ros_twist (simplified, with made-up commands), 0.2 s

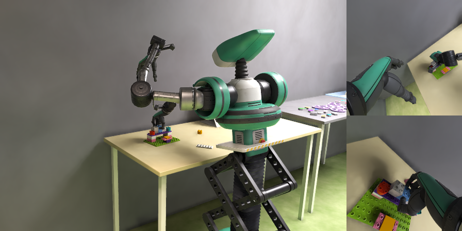R 628 113 818, 1 -1 -100, 99 12 1, 16, tips 17 25 105, 17 68 107, 7 45 63, -10 43 56, -22 41 51. L 485 262 1166, 0 0 -100, -100 0 0, 96, tips 15 12 123, 21 -106 124, 4 -106 125, -13 -107 122, -28 -104 102. Base. Camera -1095 1210 1428, 79 -56 -25, -57 -82 2

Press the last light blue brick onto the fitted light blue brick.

right_twist: {linear: {x: -0.002, y: 0.000, z: 0.025}, angular: {x: 0.00, y: 0.00, z: 0.00}}
right_gripper: {position: 0.001}
right_thumb: {thumb_x: 0.000, thumb_y: 0.000, thumb_z: 0.000}
right_index: {index_x: 0.000, index_y: 0.000, index_z: 0.000}
right_middle: {middle_x: 0.000, middle_y: 0.000, middle_z: 0.000}
right_ring: {ring_x: 0.000, ring_y: 0.000, ring_z: 0.000}
right_little: {little_x: 0.000, little_y: 0.000, little_z: 0.000}
left_twist: {linear: {x: 0.000, y: 0.000, z: 0.000}, angular: {x: 0.00, y: 0.00, z: 0.00}}
left_gripper: {position: 0.096}
left_thumb: {thumb_x: 0.000, thumb_y: 0.000, thumb_z: 0.000}
left_index: {index_x: 0.000, index_y: 0.000, index_z: 0.000}
left_middle: {middle_x: 0.000, middle_y: 0.000, middle_z: 0.000}
left_ring: {ring_x: 0.000, ring_y: 0.000, ring_z: 0.000}
left_little: {little_x: 0.000, little_y: 0.000, little_z: 0.000}
cmd_vel: {linear: {x: 0.000, y: 0.000}, angular: {z: 0.00}}
